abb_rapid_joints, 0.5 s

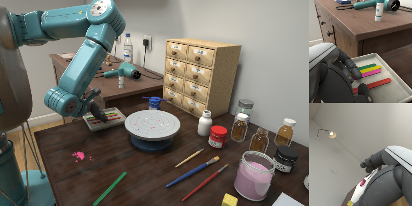R joints 22 22 -8 130 51 -33 73, 535 -105 997, 26 96 11, 96 -27 9, 96, tips 15 -12 123, 21 106 124, 4 106 125. L joints -58 141 31 120 -81 91 75, 330 400 765, 11 66 -75, 99 -16 0, 5, tips 18 -33 106, 18 -61 108, 7 -44 74. Torso joints 171. Camera 951 150 1124, -72 56 -41, 60 80 4
T_ROB_R: MoveAbsJ [21.5,21.6,-7.6,130.1,51.3,-33.3,72.9], vmax, fine, tool0;
T_ROB_R: g_MoveTo 96.0;
T_ROB_R: Set_thumb [15.0,-12.0,123.1];
T_ROB_R: Set_index [21.2,105.6,124.3];
T_ROB_R: Set_middle [4.0,106.3,125.3];
T_ROB_L: MoveAbsJ [-58.1,141.3,30.5,119.9,-81.0,90.8,75.3], vmax, fine, tool0;
T_ROB_L: g_MoveTo 5.0;
T_ROB_L: Set_thumb [17.6,-32.6,106.0];
T_ROB_L: Set_index [18.2,-61.2,107.7];
T_ROB_L: Set_middle [6.6,-44.1,74.2];
Set_torso [170.6];

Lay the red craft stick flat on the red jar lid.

T_ROB_L: MoveAbsJ [-58.9,139.9,30.5,118.4,-81.7,89.0,72.0], vmax, fine, tool0;
T_ROB_L: g_MoveTo 5.3;
T_ROB_L: Set_thumb [17.5,-32.5,106.0];
T_ROB_L: Set_index [18.1,-61.4,107.8];
T_ROB_L: Set_middle [6.5,-43.2,74.0];
